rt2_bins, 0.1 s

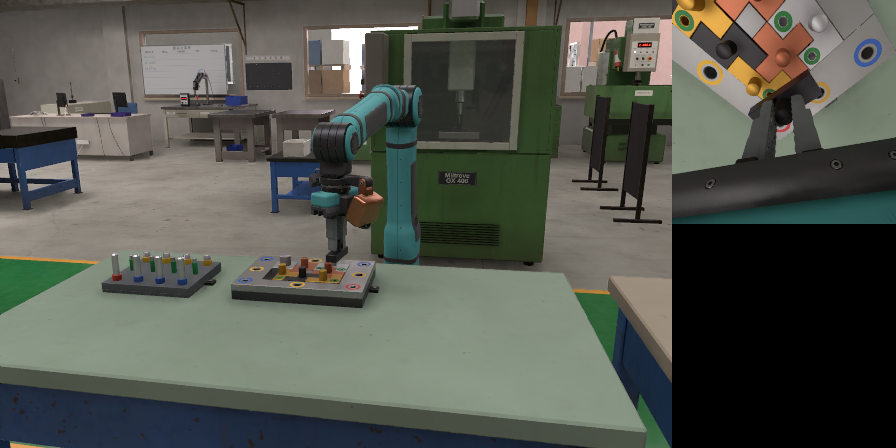R 647 9 965, 0 0 -100, -93 36 0, 17. Camera 1772 459 1331, -90 -36 -26, -37 93 -1

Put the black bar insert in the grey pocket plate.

0 132 109 128 128 129 133 229
